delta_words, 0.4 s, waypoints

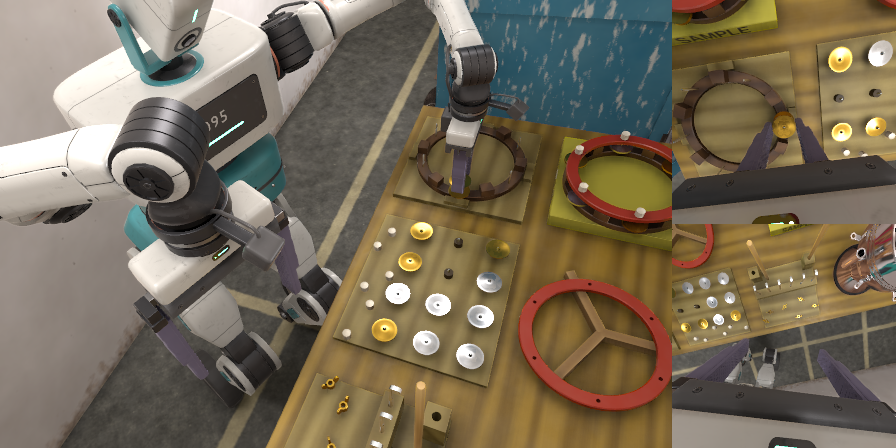R -157 502 287, 0 100 0, -69 0 -72, 128. L 172 759 737, 0 100 0, -38 0 -93, 43. Base. Camera 820, -8 76 64, 99 11 0

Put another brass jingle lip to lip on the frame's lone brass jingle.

L down 24 tipaway 0 close 3 B500500500
